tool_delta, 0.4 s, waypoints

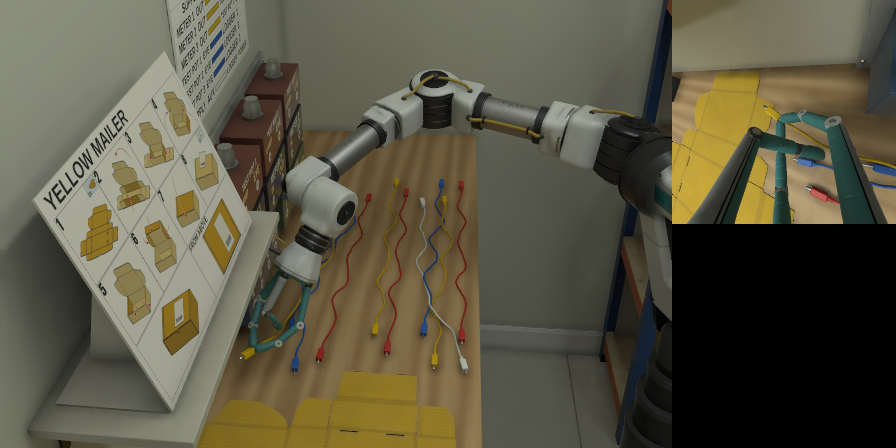R -177 965 1125, -50 77 -40, 36 60 71, 30, tips 0 53 154, 4 -3 196, -7 -3 197. Base. Camera 1038, -2 53 85, 100 3 0

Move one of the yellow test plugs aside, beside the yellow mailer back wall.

R416405542502496495510t500500500i480498492m516497494 B500500500
